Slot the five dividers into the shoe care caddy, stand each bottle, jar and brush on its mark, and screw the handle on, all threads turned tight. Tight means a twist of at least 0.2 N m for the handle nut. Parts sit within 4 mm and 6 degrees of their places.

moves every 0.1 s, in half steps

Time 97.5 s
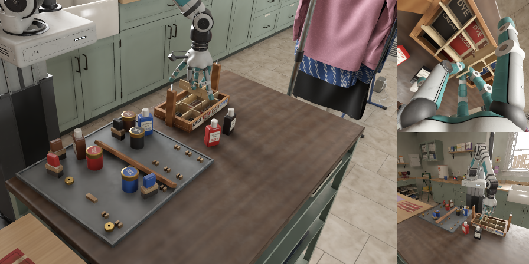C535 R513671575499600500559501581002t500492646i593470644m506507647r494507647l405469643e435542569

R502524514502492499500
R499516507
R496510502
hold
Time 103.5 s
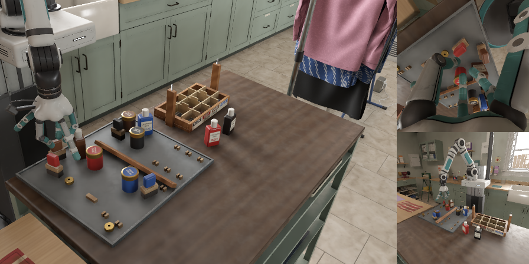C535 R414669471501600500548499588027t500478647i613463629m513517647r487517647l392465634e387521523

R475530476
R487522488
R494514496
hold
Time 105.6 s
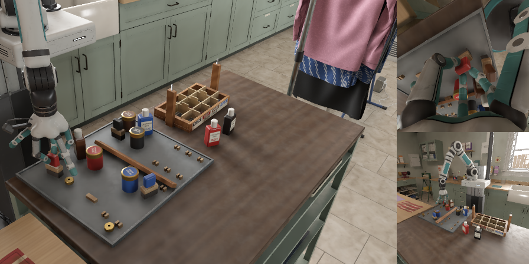C535 R412680469500600500544500590027t500478647i613463629m513517647r487517647l392465634e390528513

R499514503t500505500m496495500r503495500
Rt500505500
R498500501t500505500m496495499r504495499
Rt500501499m499498499r501499499
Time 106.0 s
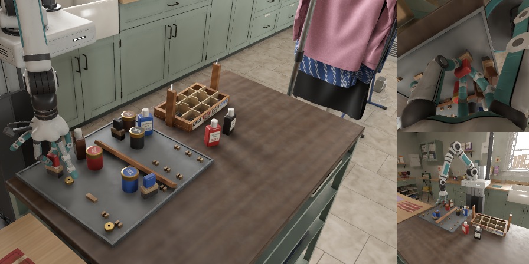C535 R412682469500600500544500590018t500482647i613463629m510514648r490514647l392465633e391529512

Rt500505497i499500501m497496497r503496497l496499497
Rt500509495i495502505m496493496r504493496l499500499
R498496501t500512494i494502505m495491495r505492495l503501503
R499482503i494502505l506502505
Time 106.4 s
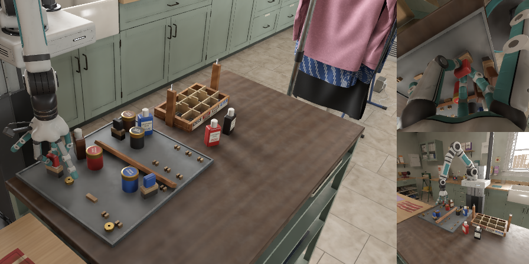C535 R412682469500600500544500590016t500483646i609465633m508513647r491513646l391465633e391529512

R502462504i494502505r504492496l506502505
R512434514500494500500i494502505l506502505
R527410528500488500500i494502504r503492496l506502505
R546404544500482500500i494502504m496491495
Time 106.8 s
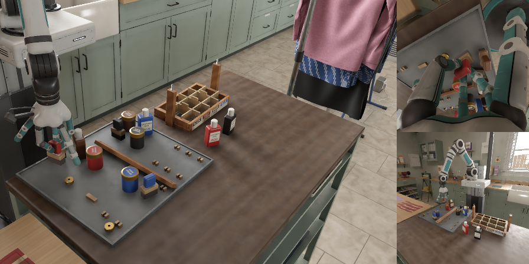C535 R415669472500600500540500592015t500483646i602467638m508513646r492513646l398467639e388522522

R564410556500476500500i494502504l502500501
R574420565502472499500t500511494i493502504
R578430570503470501500m497491495l501500501
R582438575503468501500l503501502
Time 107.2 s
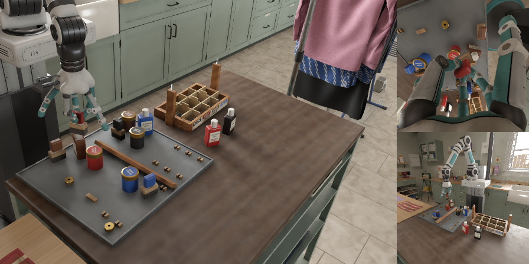C535 R430651485500600500521500598015t500483646i594469643m508512646r492513646l401468640e386514539

R587444575502466499500i497501502r502492496
R588452579502466499500i497501502l501500500
R591458580502466499500l501500500
R593462579502464499500i499500500l501501501
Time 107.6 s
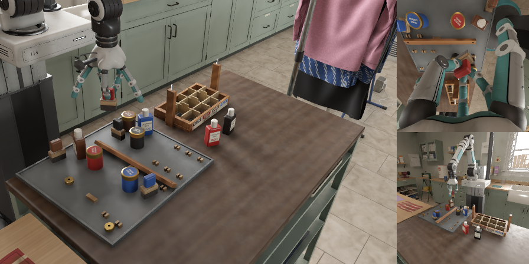C535 R449640502499600499495501600015t500483646i591470645m508512646r491512646l404468642e387512549

R593466581502464499500l504501502
R593474581502464499500
R594480583501464497500i499501500m498491496l501500500
R594486583503464497500l501501501
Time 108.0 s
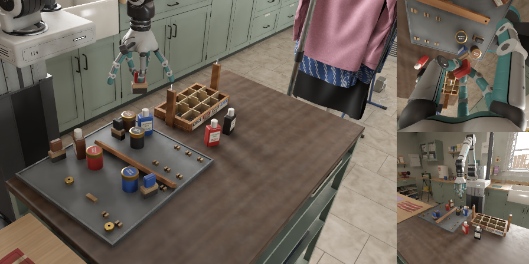C535 R470634520499600499468501595015t500483646i590470645m508512646r491512646l407469644e393513553

R594490583502462499500l502501501
R595500585502462499500
R595508585502464499500
R593518581502464499500r501491496l501500500
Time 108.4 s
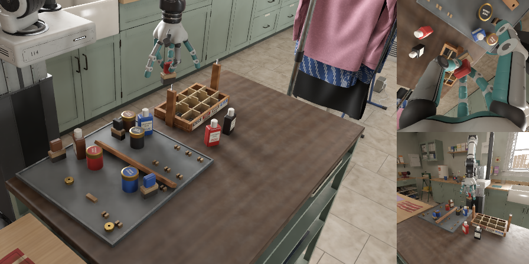C535 R491634539499600500443500582015t500483646i589471645m509512647r491512646l409470645e406518556

R591530580501464497500
R585546576501466497500m498490495l502501500
R581562571501470497500
R569582558502474499500
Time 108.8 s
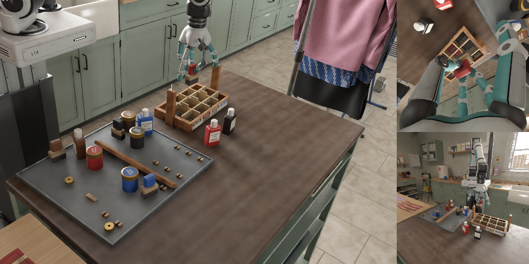C535 R510644556499600499424500565015t500483646i589471645m509512646r491512646l411471645e423529561

R554596547502478499500
R532594530501486497500
R515582516501492497500
R504560505
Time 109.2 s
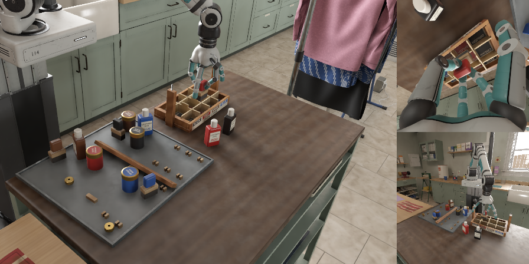C535 R519664564499600500417499556015t500483646i589471645m509512646r491512646l411471645e435542564

R501540502501500497500
R498522501
R496512500
Rt500512493m499490495r501492496
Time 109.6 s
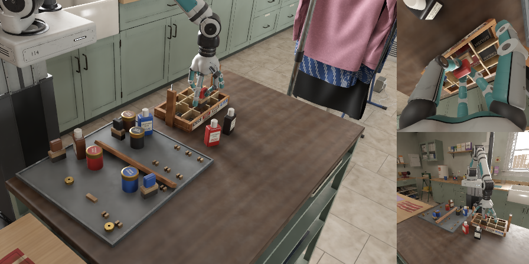C535 R519670564500600500417500556015t500483646i589471645m509512646r491512646l412471645e438545564

R497500499
hold
R497498499
hold
Rm499491496r500492497
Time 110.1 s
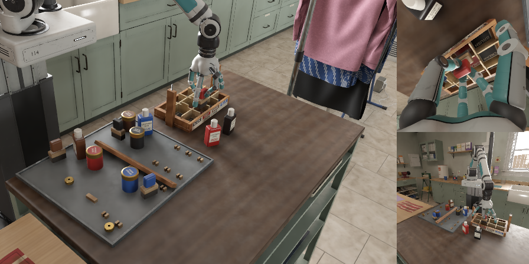C535 R519670564500600500417500556015t500483646i589471645m509512646r491512646l411471645e438545564

R497498497
hold
R495496498
hold
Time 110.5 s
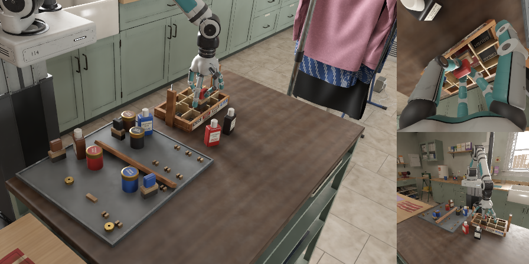C535 R519670564500600500417500556015t500483646i589471645m509512646r491512646l412471645e438545563

hold
hold
R498508501
R498518501
R498528501
